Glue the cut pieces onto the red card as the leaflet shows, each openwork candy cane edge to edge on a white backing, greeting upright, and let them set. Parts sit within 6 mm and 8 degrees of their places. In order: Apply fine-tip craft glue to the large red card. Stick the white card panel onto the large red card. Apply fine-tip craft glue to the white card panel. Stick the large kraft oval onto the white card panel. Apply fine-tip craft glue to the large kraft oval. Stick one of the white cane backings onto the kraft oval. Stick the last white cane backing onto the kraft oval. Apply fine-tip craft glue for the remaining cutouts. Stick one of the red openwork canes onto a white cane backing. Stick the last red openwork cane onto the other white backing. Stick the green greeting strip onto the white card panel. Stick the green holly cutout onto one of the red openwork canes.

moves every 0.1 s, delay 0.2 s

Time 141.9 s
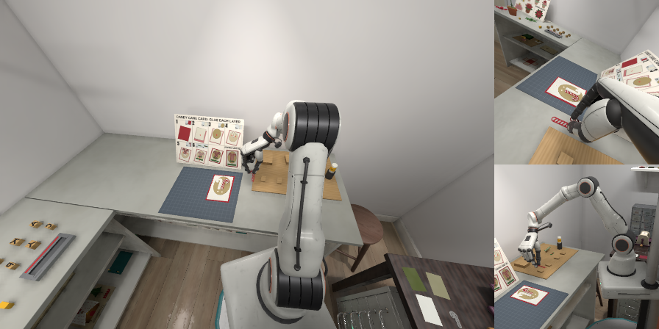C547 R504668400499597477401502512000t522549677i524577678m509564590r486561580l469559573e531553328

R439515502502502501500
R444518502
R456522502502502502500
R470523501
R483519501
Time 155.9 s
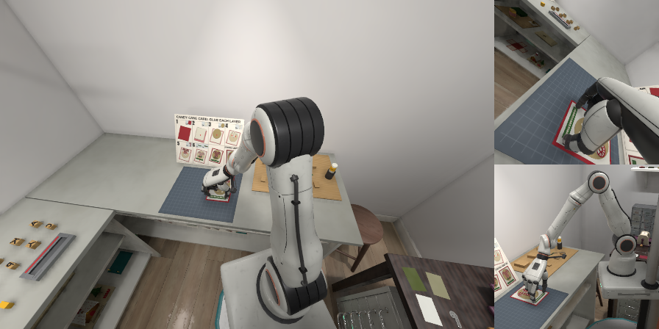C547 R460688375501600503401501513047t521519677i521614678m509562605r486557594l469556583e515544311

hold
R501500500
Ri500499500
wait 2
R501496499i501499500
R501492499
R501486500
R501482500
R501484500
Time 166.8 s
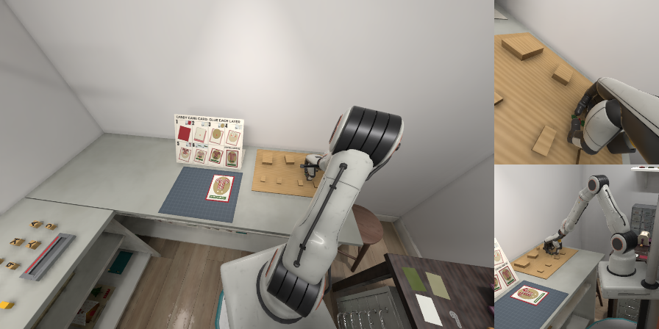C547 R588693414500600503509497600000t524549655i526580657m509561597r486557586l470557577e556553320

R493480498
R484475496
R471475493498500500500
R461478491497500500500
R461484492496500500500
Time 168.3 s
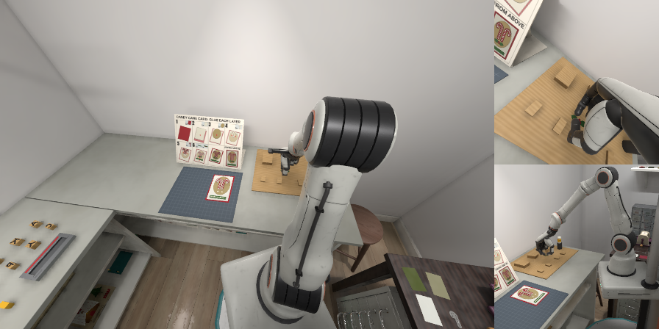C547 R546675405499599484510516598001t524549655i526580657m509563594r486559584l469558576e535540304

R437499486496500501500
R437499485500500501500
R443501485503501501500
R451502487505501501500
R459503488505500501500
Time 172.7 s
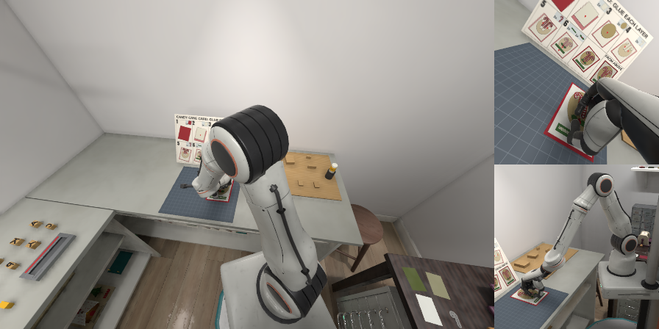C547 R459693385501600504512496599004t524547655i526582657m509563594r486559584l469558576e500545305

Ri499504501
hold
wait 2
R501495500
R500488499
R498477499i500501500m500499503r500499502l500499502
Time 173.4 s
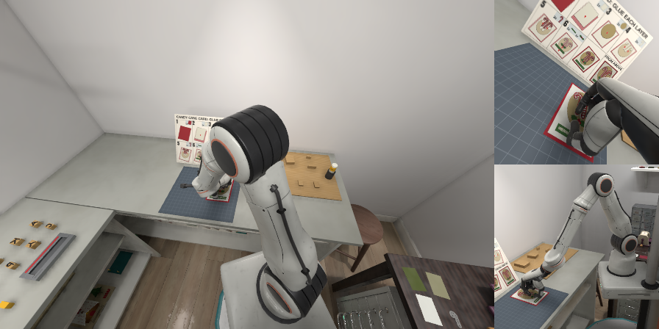C547 R459692385500600504513496599008t524545655i525587657m509563594r486559584l469558576e500545305

R493467499500499500500t500498500i500502499m500499507r500500504
R483459498500497500500t499493500i499507499m499499508r500501505l500499502
R473455497500495500500t499488500i499512499m499500507r500501505l501500502
R465458496499493500500t495485507i497515507m500500503r500500503l501500502
R462464495499493500500t495486515i497516518m500500502r500500502l501500502
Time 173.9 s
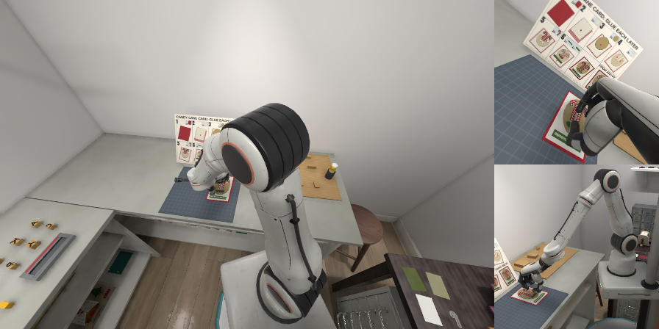C547 R456679384500600504511496599012t524543655i524591657m509562601r486559587l469557578e506541297

R466473496499494500500t499489518i498512518r500499502l500500502
R472480496499495500500m500500501l500500502
R482488497499496500500t502496505m500500501l500500502
R489493498t500496502r500499502l500500502
R496496500500499501500t500499500l501500502
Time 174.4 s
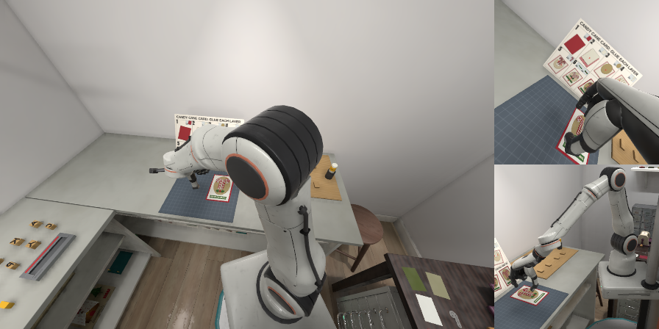C547 R438662382501600504500496600043t521523674i521613676m509562605r486559592l469557581e507539292

Rt500502500r500499501
Rt500501500l501499501
Rl500499501
hold
hold
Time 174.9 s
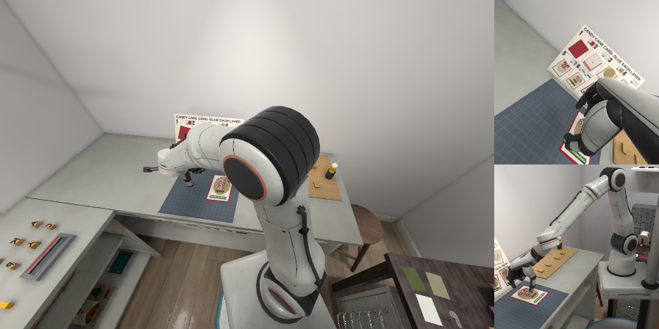C547 R434660382500600503498497600044t521522675i521613677m509562605r486557594l470556583e507539292

hold
hold
hold
hold
hold
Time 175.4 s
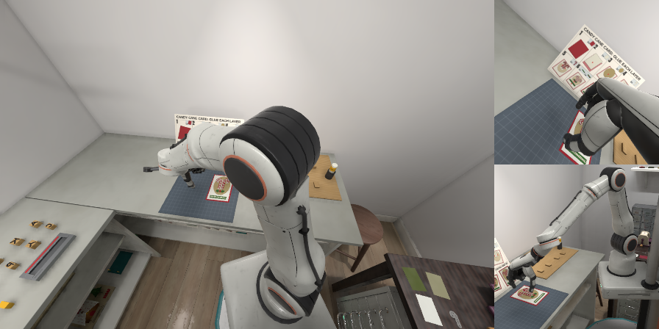C547 R434660382500600503498497600045t521521676i521613677m509562605r486557594l469555584e507539292

hold
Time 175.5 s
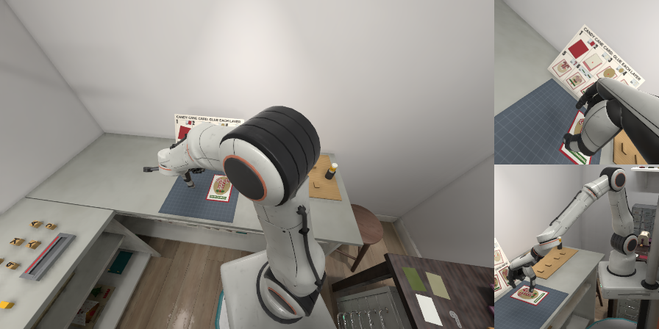C547 R434660382500600503498497600045t521521676i521613677m509562605r486557594l469555584e507539292

hold
hold
hold
hold
hold
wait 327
done
